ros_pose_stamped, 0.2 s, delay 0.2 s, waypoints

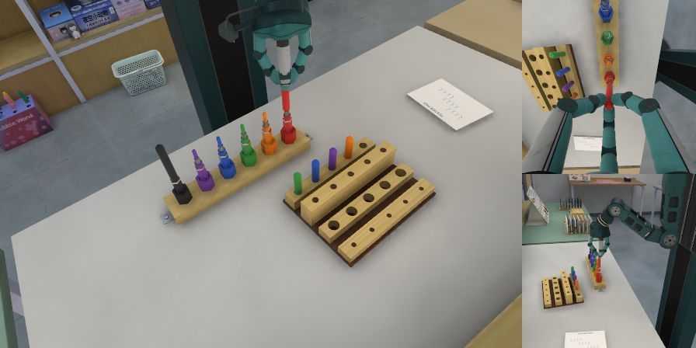R 328 -100 181, 0 -1 -100, -80 59 -1, 9, tips 0 -13 152, 11 7 152, -10 6 152. Camera 746 -411 546, -56 31 -77, 59 80 -11
pose: {position: {x: 0.3284, y: -0.1002, z: 0.1810}, orientation: {x: 0.451, y: -0.893, z: 0.004, w: 0.001}}
gripper: {position: 0.0089}
thumb: {thumb_x: 0.0000, thumb_y: -0.0132, thumb_z: 0.1518}
index: {index_x: 0.0114, index_y: 0.0066, index_z: 0.1517}
middle: {middle_x: -0.0104, middle_y: 0.0060, middle_z: 0.1521}

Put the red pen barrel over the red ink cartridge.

pose: {position: {x: 0.3283, y: -0.1001, z: 0.1772}, orientation: {x: 0.448, y: -0.894, z: 0.003, w: 0.001}}
gripper: {position: 0.0000}
thumb: {thumb_x: 0.0000, thumb_y: -0.0052, thumb_z: 0.1483}
index: {index_x: 0.0019, index_y: 0.0003, index_z: 0.1463}
middle: {middle_x: -0.0002, middle_y: -0.0011, middle_z: 0.1458}
